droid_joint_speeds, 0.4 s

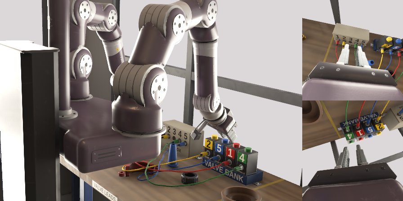R joints -17 30 36 106 0 -39 15, 519 -45 200, 71 23 -67, -13 97 19, 25. L joints 28 0 86 72 145 33 14, 499 340 200, 79 6 -60, 5 -100 -2, 25. Torso joints 865. Base. Camera -495 -1008 631, 57 79 -23, 82 -58 3

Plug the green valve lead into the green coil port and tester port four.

[0.01, -0.08, 0.22, 0.12, 0.00, -0.52, -0.01, 0.74, 0.12, -0.03, -0.04, 0.15, -0.05, 0.18, -0.06, 0.74, 0.010, 0.000, 0.000, 0.000]
